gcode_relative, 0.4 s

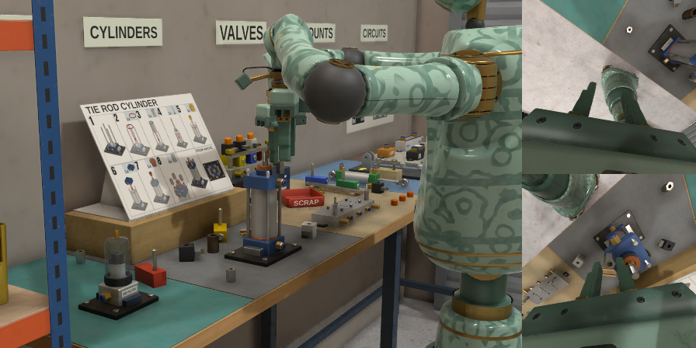R 458 11 228, 1 -1 -100, 59 81 0, 25. L 366 263 285, 0 -1 -100, 12 -99 1, 44. Base. Camera -17 1530 506, 32 -93 -20, -95 -33 0

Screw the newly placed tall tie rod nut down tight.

T1 G91 G1 X-0.4 Y-0.1 Z-1.9 A-0.1 B0.3 C43.8 S24.9
